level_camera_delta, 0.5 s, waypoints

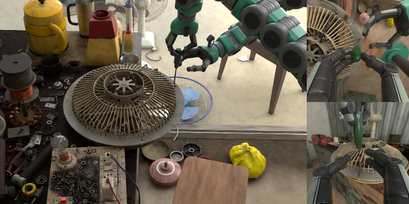R 147 1015 1318, -77 -1 -63, -63 -6 77, 31, tips 0 -25 146, 12 23 147, -12 24 146. L 117 934 1285, -8 99 6, 99 7 11, 11, tips 0 14 144, 12 -17 146, -12 -11 145. Camera 1163, 2 67 74, 100 -3 0

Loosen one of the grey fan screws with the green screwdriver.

R500500500500500500499t500500500i500500500m500500500 L496498500494618505489t500476487i500523490m500515494
